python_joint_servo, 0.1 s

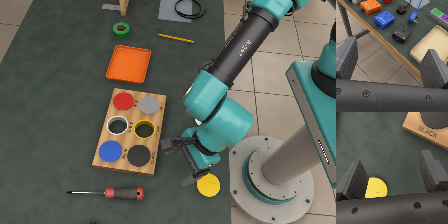R joints -29 55 80 137 -31 39, 661 177 88, 46 16 -87, 34 -94 0, 80. L joints 19 4 144 17 -52 155, 423 499 196, 83 46 -31, 49 -87 3, 94. Camera 761 391 739, -11 -49 -86, -99 11 6
right.servo_j([-0.505, 0.962, 1.399, 2.399, -0.542, 0.677])
right.gripper.move(0.080)
left.servo_j([0.339, 0.069, 2.520, 0.294, -0.904, 2.710])
left.gripper.move(0.094)

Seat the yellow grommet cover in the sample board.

right.servo_j([-0.564, 0.952, 1.484, 2.362, -0.500, 0.732])
